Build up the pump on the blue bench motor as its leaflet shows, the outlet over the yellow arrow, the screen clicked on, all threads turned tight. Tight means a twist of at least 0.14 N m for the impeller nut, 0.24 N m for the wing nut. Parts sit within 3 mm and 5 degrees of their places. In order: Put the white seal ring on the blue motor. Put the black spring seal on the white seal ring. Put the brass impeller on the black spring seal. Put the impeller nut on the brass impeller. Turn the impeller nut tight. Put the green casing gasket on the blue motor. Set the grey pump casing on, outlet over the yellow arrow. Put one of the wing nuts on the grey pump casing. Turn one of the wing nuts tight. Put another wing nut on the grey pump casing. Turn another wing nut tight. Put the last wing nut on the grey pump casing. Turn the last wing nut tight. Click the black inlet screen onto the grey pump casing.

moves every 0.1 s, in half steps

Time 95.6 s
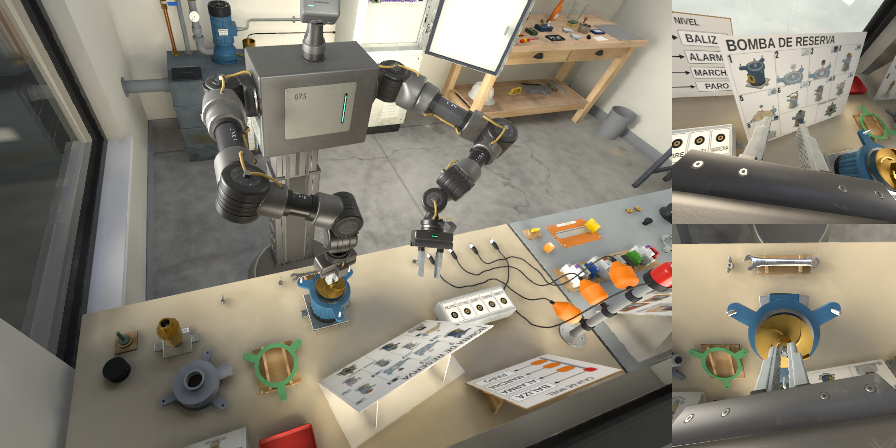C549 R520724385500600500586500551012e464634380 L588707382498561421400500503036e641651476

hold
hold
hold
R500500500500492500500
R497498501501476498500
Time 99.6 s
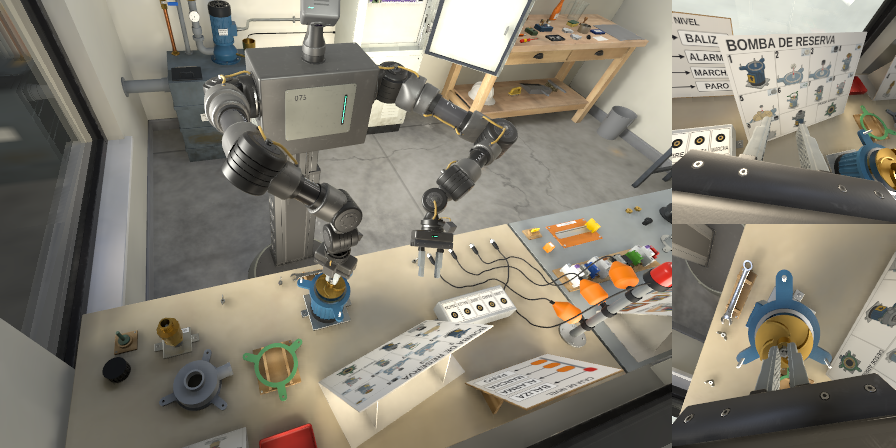C549 R520724385500600500587500451012e471617385 L588707382498561421400500503036e641651476

R501500498500568500500
R501500498500600500500
R500500500500612500500
R500500500500612500500
R500500500500612500500
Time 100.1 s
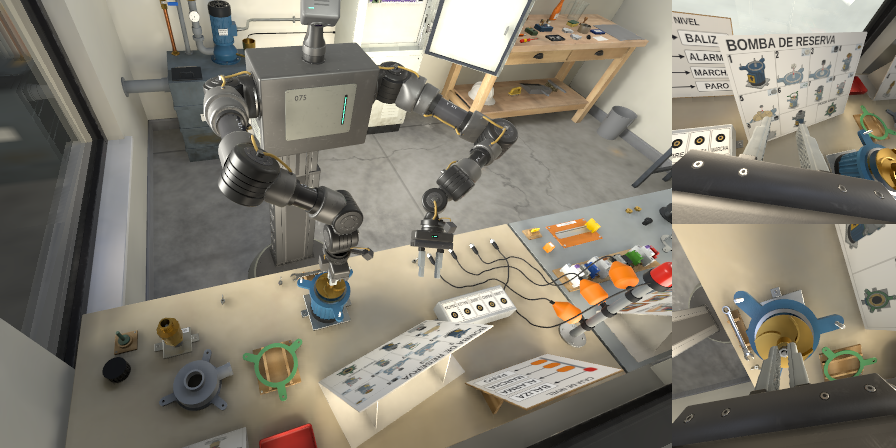C549 R520724385500600500516500401012e468623383 L589707382498561421400500503036e641651476

R500500500500612500500
R500500500500612500500
R500500500500614500500
R499500502500614500500
R499500502500612500500e492516495
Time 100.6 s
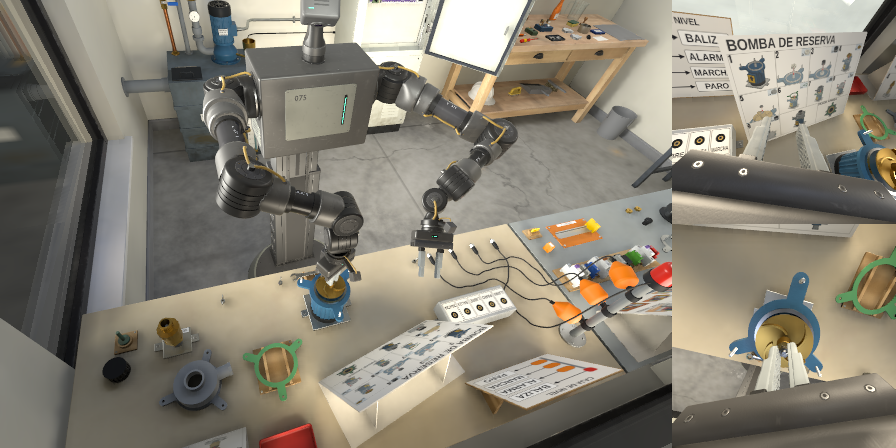C549 R520724384500600500424500435012e465630381 L589707382498561421400500503036e641651476

R501500503500612500500e497500498
R501500503500612500500
R501500503500612500500e500498500
R501500503500612500500e498498499
R501500503500612500500e498498499
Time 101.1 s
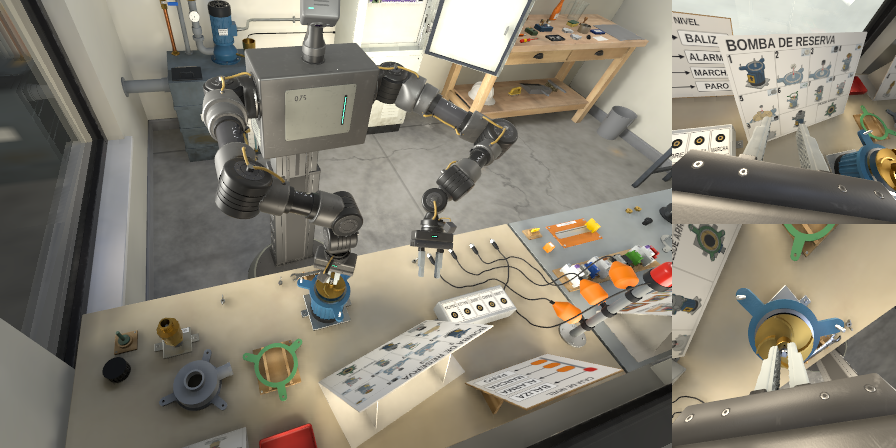C549 R520725384500600500404500529012e465631381 L588708382498561421400500503036e641651476

R501500503500612500500e498500499
R503500502501612498500e500498500
R503500502501612498500e500498500
R503500502501612498500e500500500
R503500502500614500500e498496499
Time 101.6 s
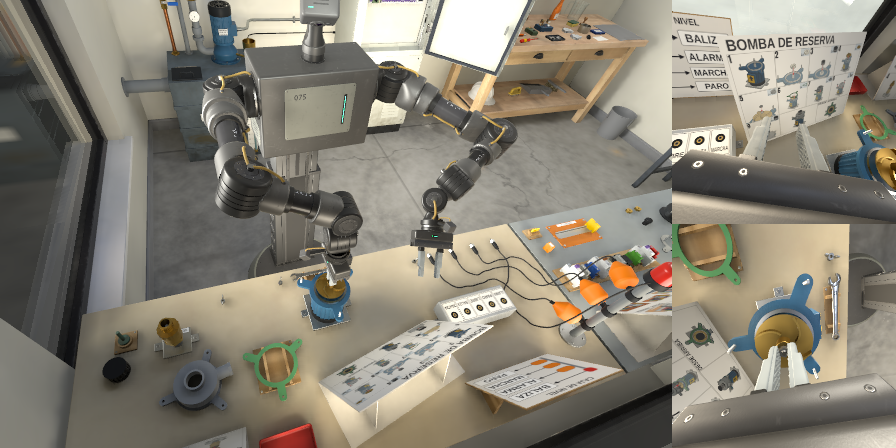C549 R520725384500600500475500597012e465630381 L588707382498561421400500503036e641651476

R503500502500612500500
R503500502500610500500e498498499
R504500500501612498500e500498500
R503500499501614498500
R503500499501612498500
